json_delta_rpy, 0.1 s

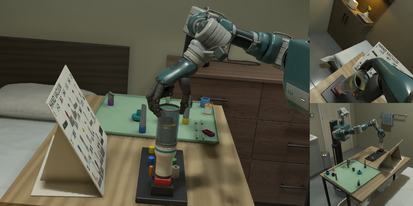R 570 167 254, 0 1 -100, 100 3 0, 51, tips 10 14 124, 25 80 125, 7 82 125, -10 40 62, -21 39 56. Base. Camera 881 1192 615, -24 -92 -31, -97 23 7

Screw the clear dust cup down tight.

{"arm": {"position": {"x": -0.2, "y": 0.8, "z": -0.6}, "rotation": {"roll": -0.2, "pitch": -0.1, "yaw": -0.3}, "grip": 0.37, "thumb": {"thumb_x": 1.7, "thumb_y": 0.5, "thumb_z": -0.3}, "ring": {"ring_x": 0.0, "ring_y": -0.1, "ring_z": -1.4}, "little": {"little_x": -0.3, "little_y": 0.1, "little_z": -1.1}}}
